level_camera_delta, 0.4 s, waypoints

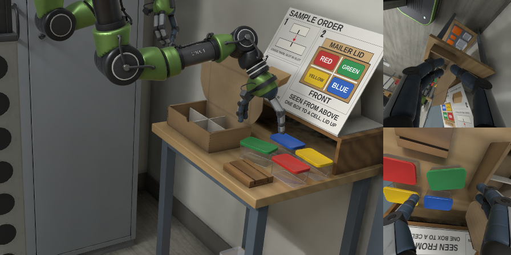R 237 588 1512, 11 98 13, -77 0 64, 112, tips 0 -65 145, 12 63 147, -12 64 147. L -44 468 1904, 19 91 -37, 60 19 78, 10, tips 0 14 145, 12 -13 146, -12 -13 146. Base. Camera 706, 3 38 93, 100 -7 0

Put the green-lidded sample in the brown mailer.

R499562500500501500499t500500501i500500500m500499500 L500500500t500500500i500500500m500500500 B500500500
